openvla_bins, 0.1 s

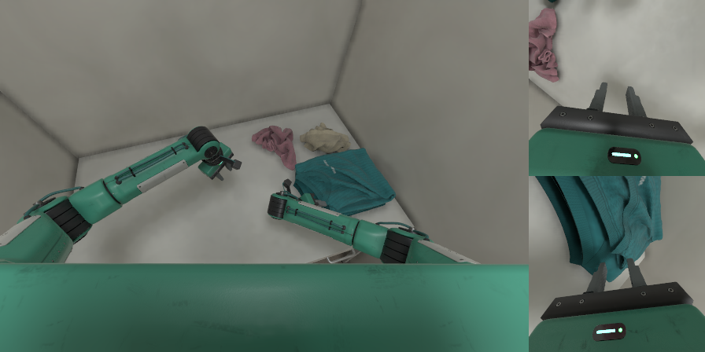R 213 122 887, 78 10 61, 54 -59 -60, 39. L -144 -12 823, 12 39 91, -60 76 -24, 36. Base. Head 0 57. Camera 1718, 0 -54 -84

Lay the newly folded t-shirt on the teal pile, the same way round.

127 125 131 128 128 128 90 128 128 128 128 128 128 84 128 128 128 128 128
